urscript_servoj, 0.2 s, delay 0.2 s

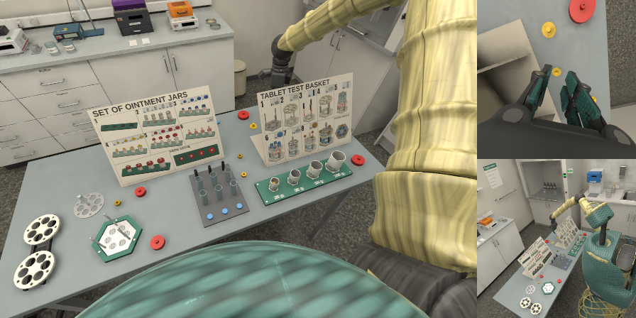R joints 126 33 14 83 -41 -50 -47, 828 -453 1014, -1 0 -100, 84 -54 -1, 28. Torso joints 759. Base. Head -20 51. Camera 122 -27 1602, 59 -21 -78, -34 -94 0
servoj([2.1942, 0.5695, 0.2373, 1.4492, -0.7088, -0.8758, -0.8276])
rq_move(191)
set_torso([0.759])
set_base([0.000, 0.000, 0.0000])
set_head([-0.3428, 0.8953])

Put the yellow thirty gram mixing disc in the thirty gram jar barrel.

servoj([2.0953, 0.5616, 0.2246, 1.4178, -0.7010, -0.7847, -0.7807])
set_base([0.000, 0.000, 0.0001])
